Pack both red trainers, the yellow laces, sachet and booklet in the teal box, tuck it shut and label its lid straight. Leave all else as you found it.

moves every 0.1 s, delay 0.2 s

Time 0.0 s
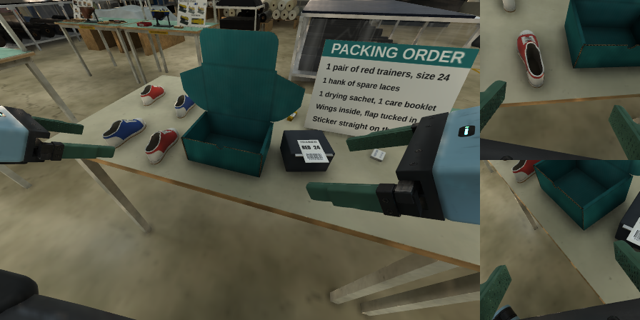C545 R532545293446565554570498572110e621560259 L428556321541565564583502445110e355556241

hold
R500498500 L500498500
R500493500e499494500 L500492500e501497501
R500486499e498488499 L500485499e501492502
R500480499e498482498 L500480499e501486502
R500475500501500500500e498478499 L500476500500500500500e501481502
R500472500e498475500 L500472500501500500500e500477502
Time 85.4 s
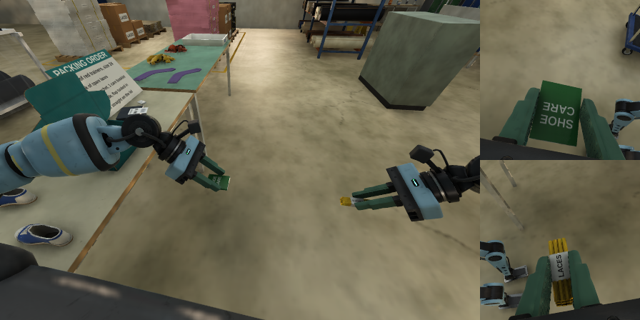C545 R571595310427567516521500598019e641553230 L488595325572568489485500401044e381559293

hold
hold
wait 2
B502499503
B506496508
B511493514
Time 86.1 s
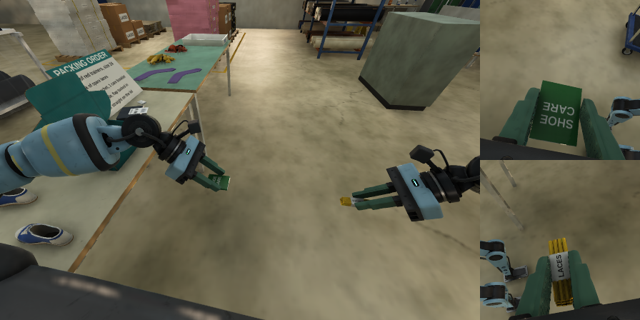C545 R571595310427567516521500598019e641553230 L488595325572568489485500401044e381559293

B515490520
B520488526
B524485532
B529482538
B533480543
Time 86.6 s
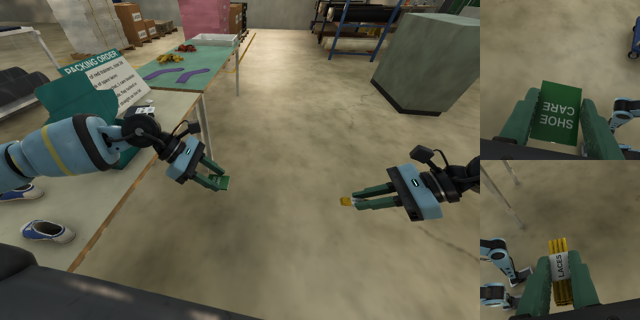C545 R571595311427567516521500598019e641553231 L488595325572568489485500401044e381559293

B536478547
B540476553
B544474558
B547473562
B550471565
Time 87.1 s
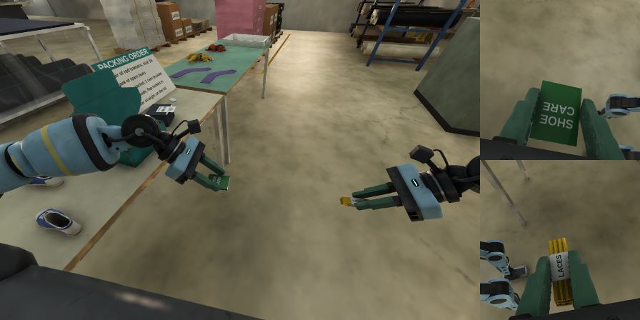C545 R571595311427567516521500598019e641553231 L488595325572568489485500401044e381559293

B553469568
B555468571
B557468574
B559467576
B560466577
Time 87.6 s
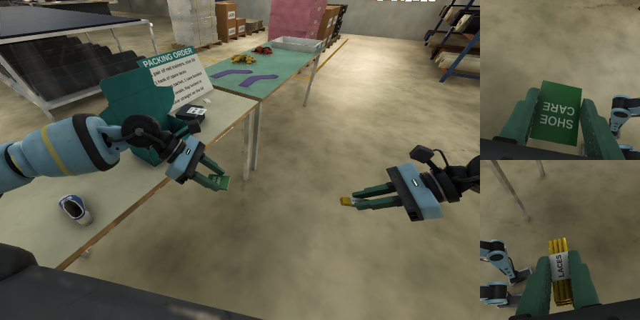C545 R571595311427567516521500598019e641553231 L488595325572568489485500401044e381559293

B561466578
B562465580
B562465580
B562466579
B561466579
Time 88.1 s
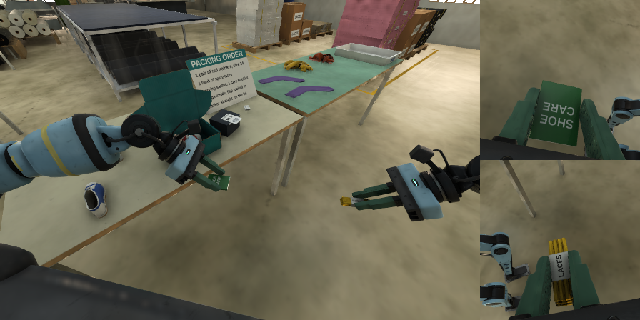C545 R571595311427566516521500598019e641553231 L488595325572568489485500401044e381559293

B560467578
B558467576
B557468573
B555468571
B552470568
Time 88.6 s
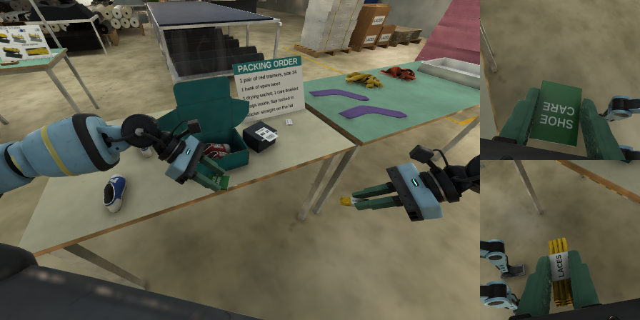C545 R571595310427566516521500598019e641553230 L488595325572568489485500401044e381559293

B550471566
B547472562
B544474557
B541476553
B537478548
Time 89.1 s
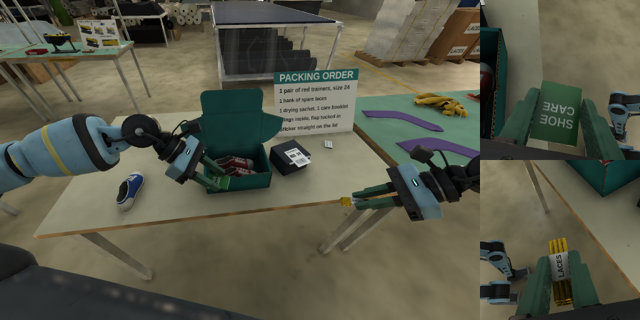C545 R571595310427567516521500598019e641553230 L488595325572568489485500401044e381559293

B532480543
B528482538
B524485532
B520488526
B516490521
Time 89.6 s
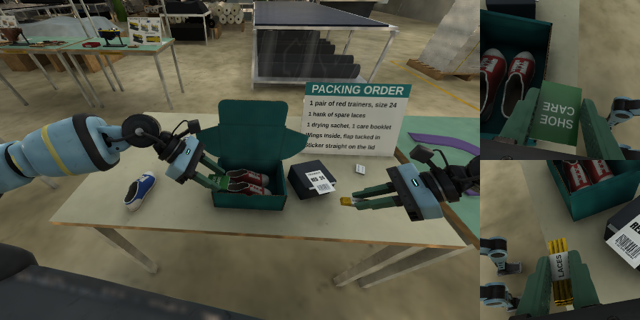C545 R571595310427567516521500598019e641553230 L488595325572568489485500401044e381559293

B511493515
B506496509
hold
hold
hold
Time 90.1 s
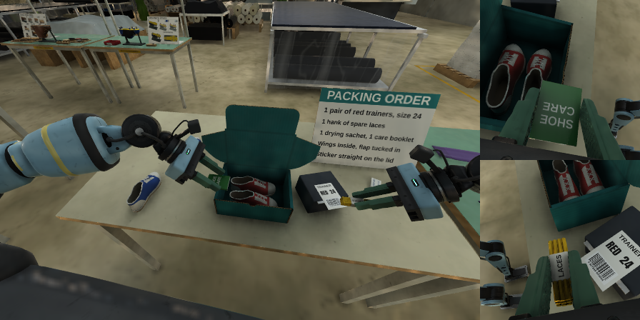C545 R571595310427566516521500598019e641553230 L488595325572568489485499401044e381559293

hold
hold
L506504505500496500500
L512509510500491500500
L519514515500486500500
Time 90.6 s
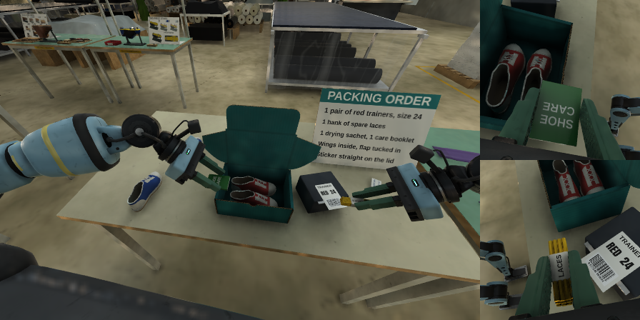C545 R571595310427567516521500598019e641553230 L488595325572568489485500401044e381559293

L523517520501483500500
L524517522501482500500
L523516520500482499500
L518512516500485500500
L512509511500490500500
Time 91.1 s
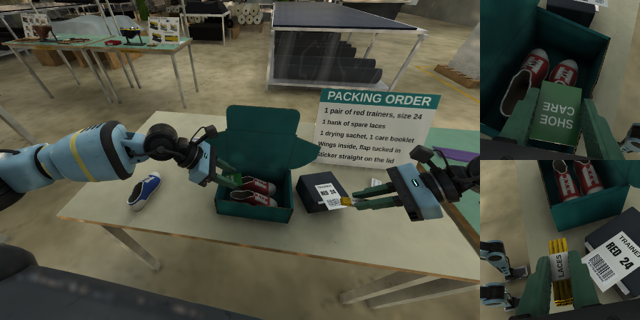C545 R571595310427567516521500598019e641553230 L498603334573568508511500401044e388562298

L506504506500495500500
hold
hold
hold
L500508503
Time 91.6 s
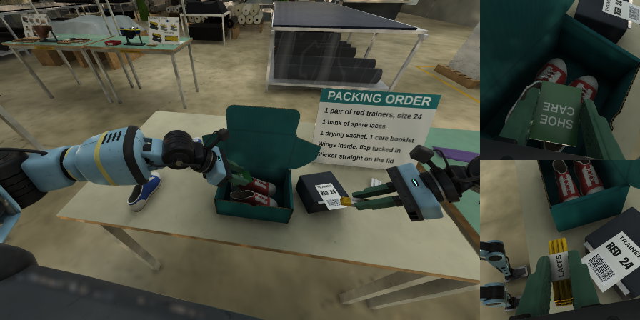C545 R571595310427567516521500598019e641553230 L504607339570568519527500404044e393564301

L501517505
L501522506
L500523506e504507501
L500520504
L500514503501499500500
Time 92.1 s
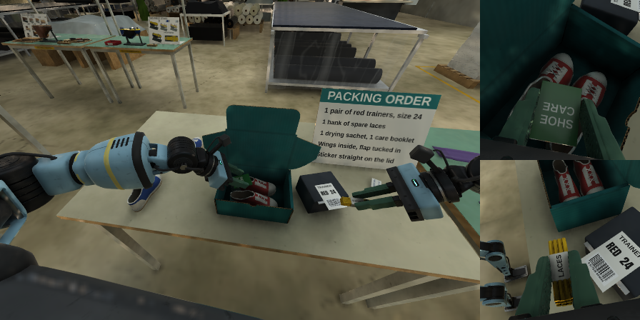C545 R571595310427567516521500598019e641553230 L505614341570568519526500404044e394567301

L500512501
L500511500500500500500
L500508500
hold
L500504500
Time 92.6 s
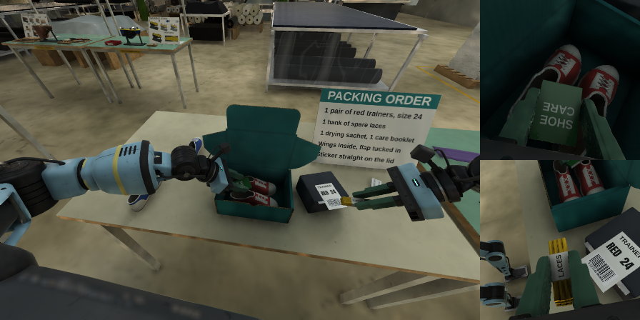C545 R571595310427567516521500598019e642553230 L505620342571567520527501404044e395569301

hold
L500504500500500501513
hold
hold
hold
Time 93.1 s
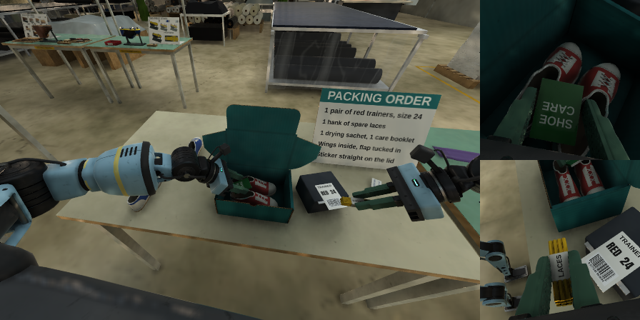C545 R571595310427567516521500598019e641553230 L504622342571568520527500404056e395570301

hold
hold
hold
R492502505 L498489497
R483504510 L495477494499500500500
R474507515 L491467493498499501500
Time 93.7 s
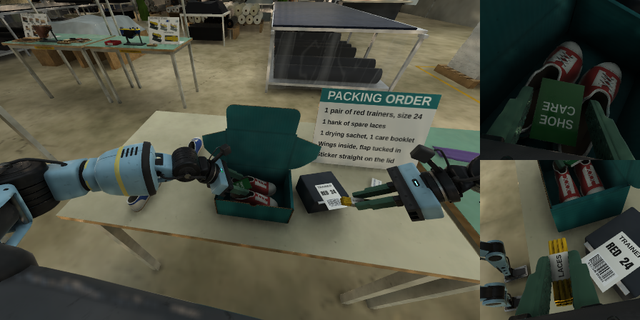C545 R571595310427567516521500598019e641553230 L505622342571568520527500404057e396570301

R467509519 L485464493495498502500
R463510521500499500500 L475466497488497503500
R461510522e482505536 L466473502481494505497e486476495
R459511522e479503537 L462476504476492506500
R458511522501499500500 L460478504473491507500
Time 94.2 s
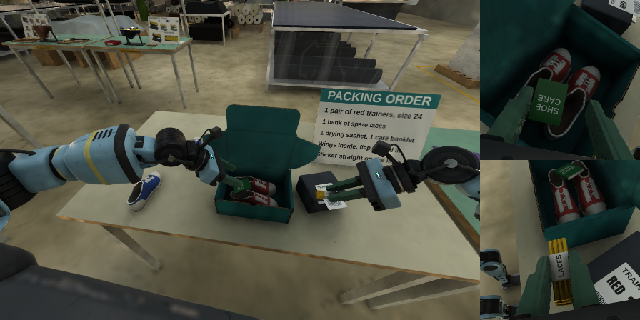C545 R556599319427566515520500598019e636557244 L497605339568572516530492405057e389562299

R459513520 L463482502473490507500
R458512519500500499500 L466483502474489507496
R461510517 L470486502474489508500
R466508515501500500500 L473488502474489508500
R474507510 L477490501473489508500
